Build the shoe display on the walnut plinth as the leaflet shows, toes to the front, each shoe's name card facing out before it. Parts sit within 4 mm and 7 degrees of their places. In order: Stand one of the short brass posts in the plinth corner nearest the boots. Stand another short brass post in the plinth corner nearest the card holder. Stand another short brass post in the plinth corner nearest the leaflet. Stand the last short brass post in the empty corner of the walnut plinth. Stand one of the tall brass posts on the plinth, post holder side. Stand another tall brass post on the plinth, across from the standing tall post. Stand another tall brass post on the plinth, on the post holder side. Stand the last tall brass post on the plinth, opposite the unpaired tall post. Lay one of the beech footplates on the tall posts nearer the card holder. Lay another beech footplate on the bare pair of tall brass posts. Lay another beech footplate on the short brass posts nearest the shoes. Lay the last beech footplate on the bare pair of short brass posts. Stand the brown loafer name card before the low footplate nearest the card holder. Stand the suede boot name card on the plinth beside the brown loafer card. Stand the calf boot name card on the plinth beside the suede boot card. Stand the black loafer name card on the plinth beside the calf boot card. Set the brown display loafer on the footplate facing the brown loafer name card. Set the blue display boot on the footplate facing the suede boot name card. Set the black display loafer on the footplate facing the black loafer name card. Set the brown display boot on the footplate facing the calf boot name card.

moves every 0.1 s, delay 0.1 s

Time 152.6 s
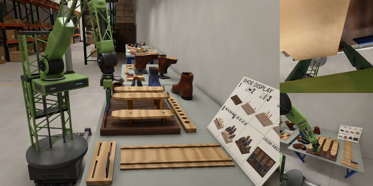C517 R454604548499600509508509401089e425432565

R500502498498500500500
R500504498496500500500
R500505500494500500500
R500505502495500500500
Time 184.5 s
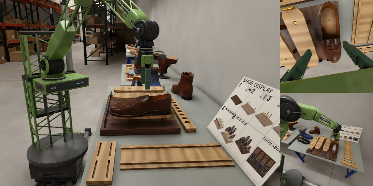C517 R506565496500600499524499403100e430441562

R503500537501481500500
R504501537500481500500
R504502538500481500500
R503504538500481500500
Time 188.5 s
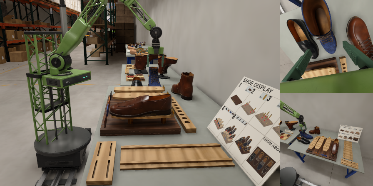C517 R527569655500600500600500508100e442428665

R499510502
R500507501
R500503500
hold
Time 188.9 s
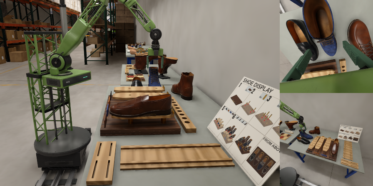C517 R527572656500600500600500509100e444429665

hold
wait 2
R500500499
hold
R500500499
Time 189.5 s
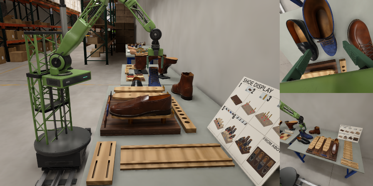C517 R527572656500600500600500509100e444429665

hold
hold
R500509500
R500519500
R500530500
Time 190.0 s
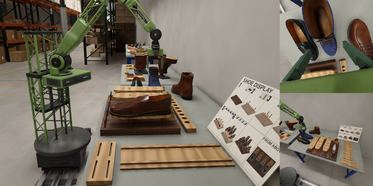C517 R527574656500600500600500509100e446431665

R500536500
R501540500
R500541500
R499532500
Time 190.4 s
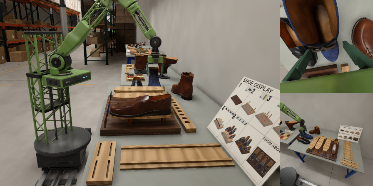C517 R527590656500600500600500509100e455439664

R500521500
R500510500
hold
hold
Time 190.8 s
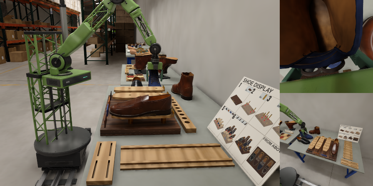C517 R527598656500600501600500509100e458442663

R500500500499500500500
hold
hold
R500501500500500500466
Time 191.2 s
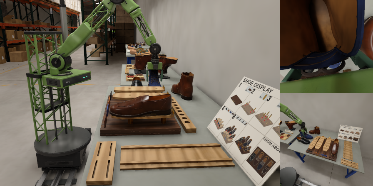C517 R527598656500600500600500509100e458442664

hold
hold
hold
hold
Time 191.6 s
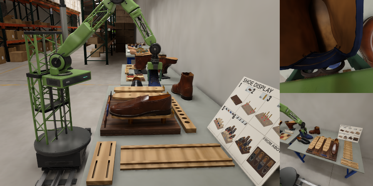C517 R527598656500600500600500509081e458442664

hold
hold
hold
R501494500
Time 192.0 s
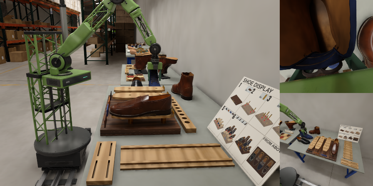C517 R527598656500600500600500509075e458442664

R501485499
R500468498
R498453494500502499500
R497448485500505499500
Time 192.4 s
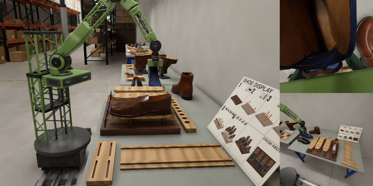C517 R527587655500600500600500508076e452436664

R495450476500508500500
R494454469500510500500
R493456464499512499500
R492458460499513499500
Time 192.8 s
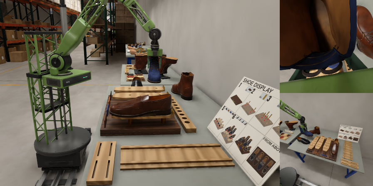C517 R524565640500600500600500491076e440427658

R492461459500513500500
R491467456500514500500
R490474452500516500500
R490484448500517500500
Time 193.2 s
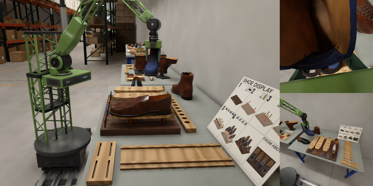C517 R520553623500600500596500471076e431422649

R489492446500518500500
R490497445499518499500
R489498445499518499500
R488498445500518500500
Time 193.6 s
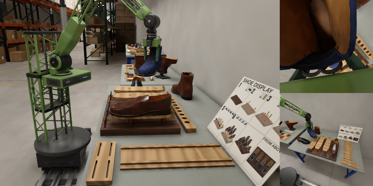C517 R516552599500600500584500446076e428423638

R489498445500518500500
R489499445500517500500
R489498445499517500500
R488498445499518500500
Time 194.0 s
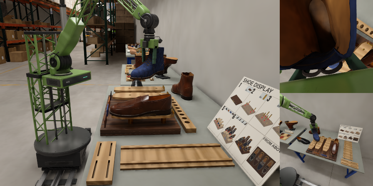C517 R511552575500600500567500426076e427426625

R489498446500518500500
R489498445500518500500
R489498445500518500500
R489498446499518500500
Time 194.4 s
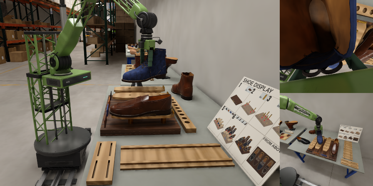C517 R506552551500600501544501410076e426432611

R489498445499518500500
R489498446500517500500
R489500448500517499500
R491507457499514500500
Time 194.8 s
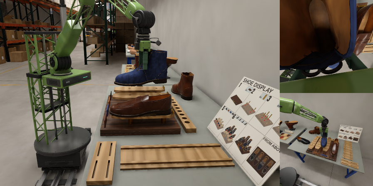C517 R501552526501600501515500401075e424438598

R493514468499510500500
R497517482500506500500
R498513493
R500506499
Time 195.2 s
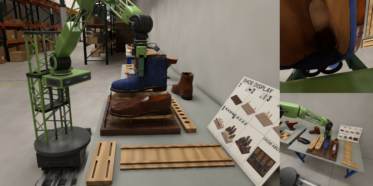C517 R500559519501600500508500400075e426444591

hold
hold
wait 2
R499502500
R499506500499501501500
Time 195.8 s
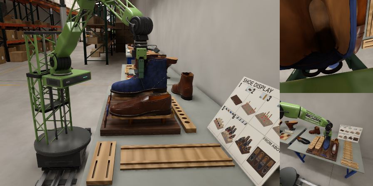C517 R500560519500600500508500400075e426444590

R499508500
R500506501500500500500
R500503500
R500502500
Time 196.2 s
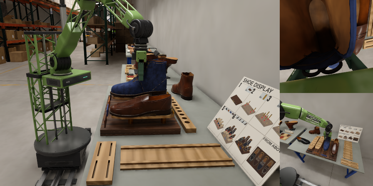C517 R500564519500600500507500400075e427446590

hold
hold
hold
hold
R499501501500500500524
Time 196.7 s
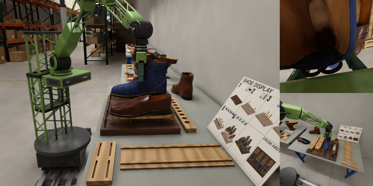C517 R500564519500600500507500400075e427446590

hold
hold
hold
hold
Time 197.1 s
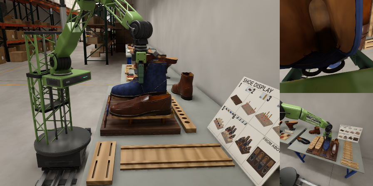C517 R500564519500600500507500400100e427446590

hold
R500497500
R500491500
R500479500
R500466500
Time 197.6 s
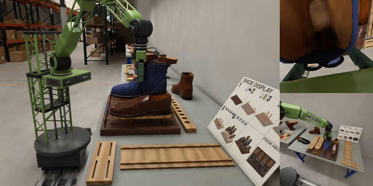C517 R500560519500600500507500400100e426444591

R500456500
R500451500
R500454501
R500464504500499500500
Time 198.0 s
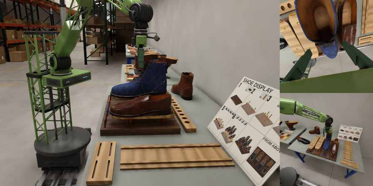C517 R500540519500600500507500400100e422438595

R500476512500496500500
R499488524500492500500
R498496536500488500500
R498499546500484500500
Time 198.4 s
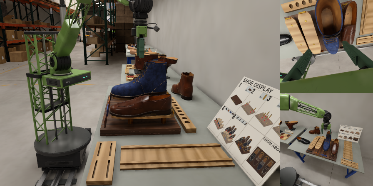C517 R499534529500600500519500402100e419432602

R497499552500483501500
R498499555500482501500
R498500554500482500500
R497500554501483500500
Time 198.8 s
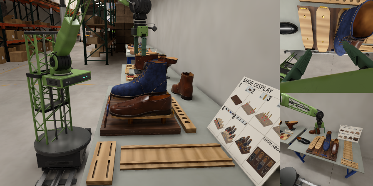C517 R498534551500600499544499410100e415423617

R497502554501483500500
R498506553500482500500
R497511552500483500500
R497516551501484500500
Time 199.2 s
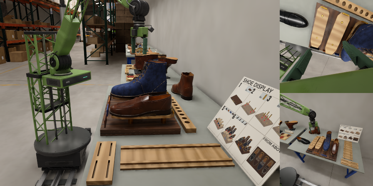C517 R497536575500600499565499424100e412416629

R498521549501484500500
R498525547500484500500
R498528546500485500500
R498529545501485501500
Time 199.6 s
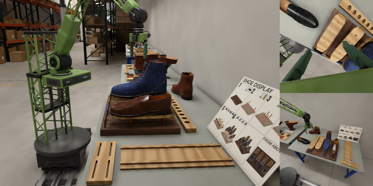C517 R495548598500600499583499444100e413414638

R498530544501485501500
R498530544500485500500
R498530545500486500500
R498529545501486500500
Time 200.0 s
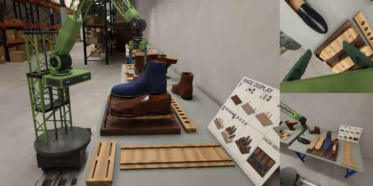C517 R494560615500600499592500461100e418415645

R498529545501485500500
R498529545500485500500
R498530545500485500500
R498530544500485500500
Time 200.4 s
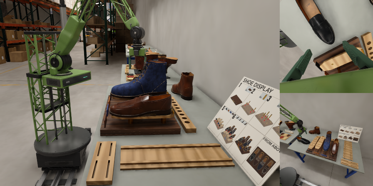C517 R494573634500600499599500483100e426418653

R498530542501486500500
R498531539501488500500
R498529530500491500500
R499523519500494500500
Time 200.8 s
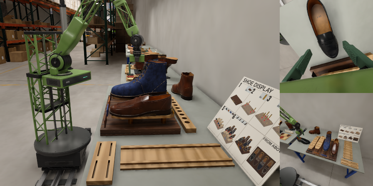C517 R492587651500600499600500502100e435423661

R499517508
R500511502501499500500
R500506501
R500502500
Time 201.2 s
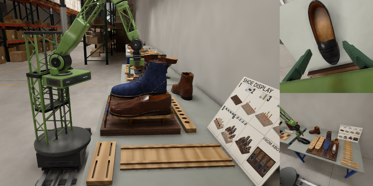C517 R492591652500600500600500504100e439426661

hold
hold
R500509500
R500518499
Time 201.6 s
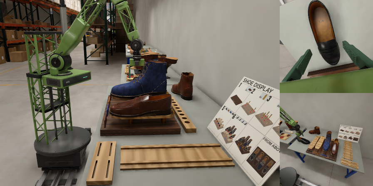C517 R492593652500600500600500504100e440427661

R500526499
R500529500
R500533500
R500533500
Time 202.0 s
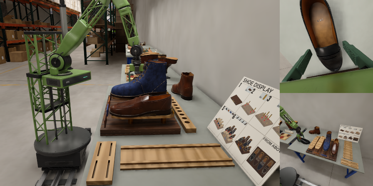C517 R492607652500600500600500504100e450435659

R500527500
R500519500
R500509500
hold
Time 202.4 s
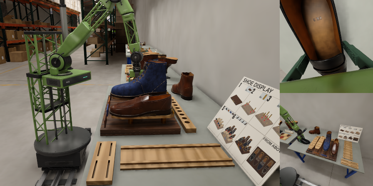C517 R492614652500600500600500504100e456441658

hold
hold
R499500500500500500470
hold
R500500500
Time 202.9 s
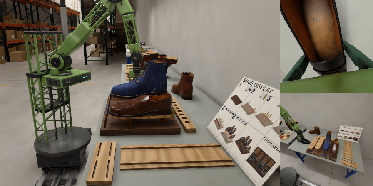C517 R492614652500600500600500504089e456441658

hold
hold
hold
hold
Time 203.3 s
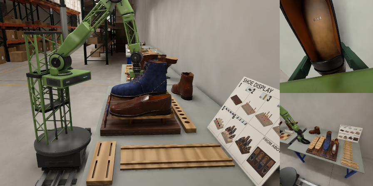C517 R492614652500600500600500504076e456441658

hold
R500493500
R500484500
R500470497500502500500
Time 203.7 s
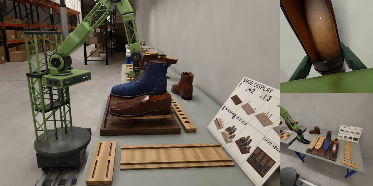C517 R492611652500600500600500504075e454439658

R501457493499505500500
R501450486499509500500
R502451480500513500500
R502462474500516500500
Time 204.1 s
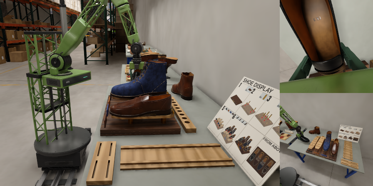C517 R493590645500600500599500488075e440427657

R502473471500518500500
R503486470500519500500
R503494470500519500500
R502498470499518500500
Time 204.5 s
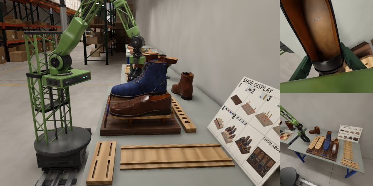C517 R494585634500600501593501463075e434424650

R502499471499518500500
R502499471500519499500
R503499470500519499500
R502498470499519500500
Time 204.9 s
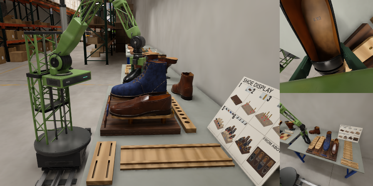C517 R495585620500600500577500436075e434425643

R502499470499518501500
R502499471500518500500
R502499470500519500500
R502498470500519500500
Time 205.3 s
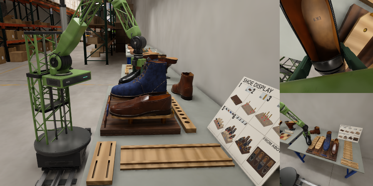C517 R496585608500600500558500419075e434428635

R503499470500519500500
R502499471500518500500
R502499471499518500500
R502499471499519500500
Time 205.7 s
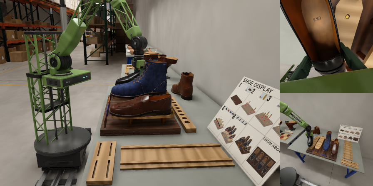C517 R497585596500600500533500406075e434430628

R502498471500518500500
R502499476500515500500
R501501482499511500500
R500505490499506500500
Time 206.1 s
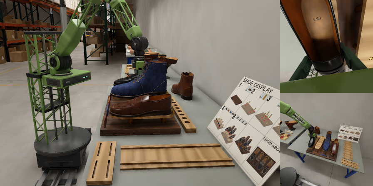C517 R498585585500600500510500401075e434433622

R500508495500503500500
hold
R500501500
hold
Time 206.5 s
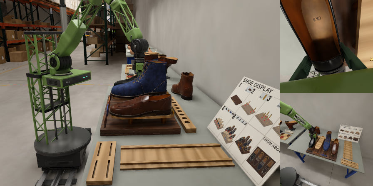C517 R498588584500600500508500400075e435434620

hold
R500503500
R500506500
R501508500
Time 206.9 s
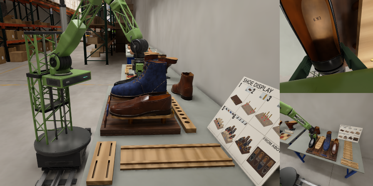C517 R498590584500600500508500400075e436435620

R500507501
R500505500
R500503500
hold
